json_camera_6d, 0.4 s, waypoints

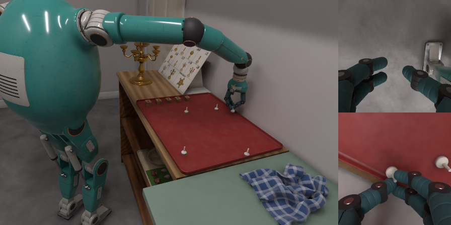R 314 -34 1052, 1 80 60, -85 -31 42, 0, tips 0 -6 145, 12 7 147, -12 3 146. L -768 155 1443, -8 87 49, 90 28 -34, 20, tips 0 19 146, 12 -18 147, -12 -18 147. Base. Camera 1314, 8 -88 -48
{"right": {"position": [0.314, -0.034, 1.052], "rotation": [-0.524, 0.519, -0.675, -0.851, -0.310, 0.423], "gripper": 0.000, "thumb": [0.000, -0.006, 0.145], "index": [0.012, 0.007, 0.147], "middle": [-0.012, 0.003, 0.146]}, "left": {"position": [-0.768, 0.155, 1.443], "rotation": [0.433, -0.409, 0.803, 0.898, 0.275, -0.344], "gripper": 0.020, "thumb": [0.000, 0.019, 0.146], "index": [0.012, -0.018, 0.147], "middle": [-0.012, -0.018, 0.147]}, "base": [0.000, 0.000, 0.000]}

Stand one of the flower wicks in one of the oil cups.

{"right": {"position": [0.316, -0.048, 1.045], "rotation": [-0.524, 0.519, -0.675, -0.852, -0.309, 0.423], "gripper": 0.000, "thumb": [0.000, 0.000, 0.142], "index": [0.012, 0.001, 0.144], "middle": [-0.012, -0.001, 0.144]}, "left": {"position": [-0.769, 0.155, 1.443], "rotation": [0.433, -0.408, 0.803, 0.898, 0.275, -0.344], "gripper": 0.020, "thumb": [0.000, 0.019, 0.145], "index": [0.012, -0.018, 0.147], "middle": [-0.012, -0.018, 0.147]}, "base": [0.000, 0.000, 0.000]}
